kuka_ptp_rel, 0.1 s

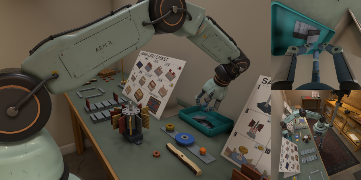R joints 55 56 62 41 60 -104, 456 -477 87, 41 23 -88, 78 40 47, 14, tips 0 -16 146, 13 7 146, -13 7 146. Torso joints 274. Base. Camera -334 -258 455, 93 9 -34, 9 -100 -3

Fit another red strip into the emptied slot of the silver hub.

PTP_REL {A1 -1.41, A2 -3.91, A3 5.02, A4 -1.06, A5 -2.02, A6 7.93}
GRIP(10.4)
SET_thumb({thumb_x 0.0, thumb_y 3.5, thumb_z -1.2})
SET_index({index_x -4.6, index_y -2.5, index_z -2.3})
SET_middle({middle_x 5.5, middle_y -2.4, middle_z -2.3})
